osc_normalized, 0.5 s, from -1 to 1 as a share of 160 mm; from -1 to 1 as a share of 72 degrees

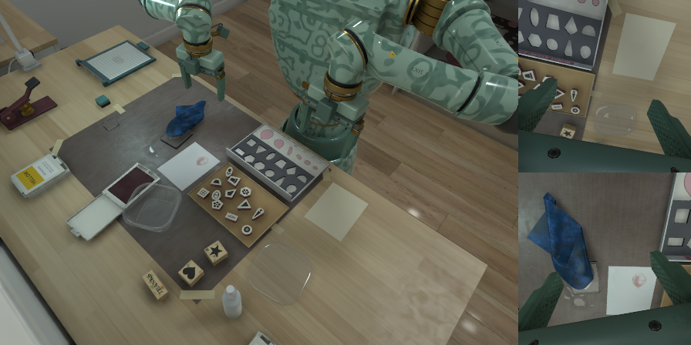R 386 -210 149, 0 0 -100, -11 99 0, 96. L 421 162 215, 11 -2 -99, 14 99 0, 100. Base. Camera 920 318 753, -51 -33 -80, -56 83 2

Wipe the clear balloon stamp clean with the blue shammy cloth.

[0.054, -0.400, -0.490, 0.000, 0.000, 0.000, -0.75, -0.014, -0.772, -0.143, -0.033, -0.112, -0.133, -0.82, 0.000, 0.000, 0.000]
